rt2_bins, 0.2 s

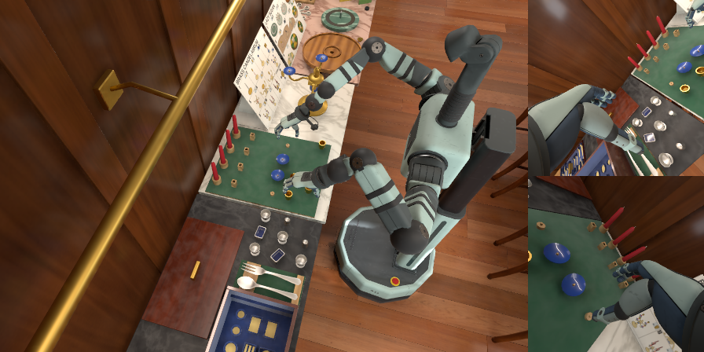R 595 -1 143, 1 2 -100, 92 40 2, 67, tips 12 0 105, 20 79 106, 5 79 105, -9 34 55. L 424 370 354, 0 0 -100, -100 -1 0, 81, tips 13 10 103, 18 -89 104, 3 -89 105, -11 -90 102. Base. Camera 298 975 1344, 22 -51 -83, -93 -36 -2

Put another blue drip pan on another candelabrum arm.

0 129 152 96 128 127 128 44 128 128 128 128 128 128 128 128 128 128 128 128 128 128 128 128 128 128 0 128 128 128 128 128 128 128 128 128 128 128 128 128 128 128
